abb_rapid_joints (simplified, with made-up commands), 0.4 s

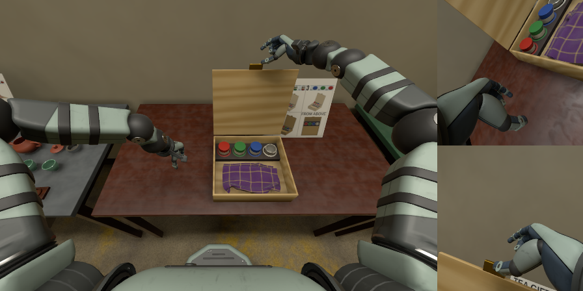R joints 111 37 69 59 9 -21 -27, 737 -161 1226, 27 77 -58, 92 -4 38, 30, tips 12 10 104, 12 69 106, 5 37 63, -8 34 56. L joints 124 33 45 119 46 9 -22, 462 154 950, -22 4 -98, -95 20 22, 30, tips 13 -10 104, 13 -69 105, 5 -36 62, -8 -34 55. Torso joints 767. Base. Head 0 53. Camera 131 0 1492, 60 0 -80, 0 -100 0
T_ROB_R: MoveAbsJ [110.8,36.7,68.8,58.9,9.1,-21.2,-27.4], v10, fine, tool0;
T_ROB_R: g_MoveTo 30.0;
T_ROB_R: Set_thumb [12.2,10.1,104.3];
T_ROB_R: Set_index [12.4,68.7,105.6];
T_ROB_R: Set_middle [5.2,36.7,62.6];
T_ROB_R: Set_ring [-8.3,33.8,55.7];
T_ROB_L: MoveAbsJ [124.2,33.1,45.5,119.1,46.2,8.9,-22.5], v10, fine, tool0;
T_ROB_L: g_MoveTo 29.6;
T_ROB_L: Set_thumb [12.8,-10.3,104.1];
T_ROB_L: Set_index [12.8,-68.6,105.3];
T_ROB_L: Set_middle [5.2,-36.4,62.3];
T_ROB_L: Set_ring [-8.1,-33.8,55.5];
Set_torso [767.4];
Set_base [0.0,0.0,0.0];
Set_head [0.0,52.8];

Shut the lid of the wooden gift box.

T_ROB_R: MoveAbsJ [110.0,35.7,68.8,57.1,8.6,-21.6,-27.4], v20, fine, tool0;
T_ROB_R: g_MoveTo 29.9;
T_ROB_R: Set_thumb [12.4,9.9,104.7];
T_ROB_R: Set_index [12.2,68.6,105.6];
T_ROB_R: Set_middle [5.2,36.4,62.0];
T_ROB_R: Set_ring [-8.3,33.8,55.0];
T_ROB_L: MoveAbsJ [124.2,33.1,45.4,119.1,46.1,8.8,-22.6], v10, fine, tool0;
T_ROB_L: g_MoveTo 29.8;
T_ROB_L: Set_thumb [12.7,-10.3,104.4];
T_ROB_L: Set_index [12.8,-68.8,105.3];
T_ROB_L: Set_middle [5.2,-36.3,62.2];
T_ROB_L: Set_ring [-8.1,-33.8,55.6];
Set_head [0.1,52.7];
